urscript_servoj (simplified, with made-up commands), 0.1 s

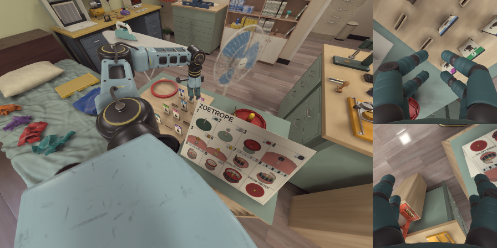R joints 127 55 -106 110 -65 97 144, 418 -215 356, 0 0 -100, 0 100 0, 112, tips 19 -66 131, 19 66 131, -19 66 131, -19 -66 131. L joints 89 89 -99 94 -90 81 74, 407 508 148, 0 -1 -100, 37 93 -1, 18, tips 18 17 131, 19 -17 131, -19 -17 131, -19 17 131. Torso joints 756. Base. Head 59 54. Camera 91 64 627, 30 50 -81, 85 -52 0
right: servoj([2.2225, 0.9537, -1.8474, 1.9234, -1.1354, 1.6934, 2.5148])
right: rq_move(0)
right: set_thumb([0.019, -0.066, 0.131])
right: set_index([0.019, 0.066, 0.131])
right: set_middle([-0.019, 0.066, 0.131])
right: set_ring([-0.019, -0.066, 0.131])
left: servoj([1.5611, 1.5503, -1.7256, 1.6458, -1.5752, 1.4052, 1.2852])
left: rq_move(215)
left: set_thumb([0.018, 0.017, 0.131])
left: set_index([0.019, -0.017, 0.131])
left: set_middle([-0.019, -0.017, 0.131])
left: set_ring([-0.019, 0.017, 0.131])
set_torso([0.756])
set_base([0.000, 0.000, 0.0000])
set_head([1.0233, 0.9422])

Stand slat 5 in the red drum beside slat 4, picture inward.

right: servoj([2.2276, 0.9496, -1.8438, 1.9159, -1.1300, 1.7011, 2.5132])
left: servoj([1.5503, 1.6890, -1.7270, 1.7022, -1.5857, 1.4016, 0.9714])
left: rq_move(214)
set_torso([0.752])
set_base([0.000, 0.000, 0.0004])
set_head([1.0212, 0.9413])
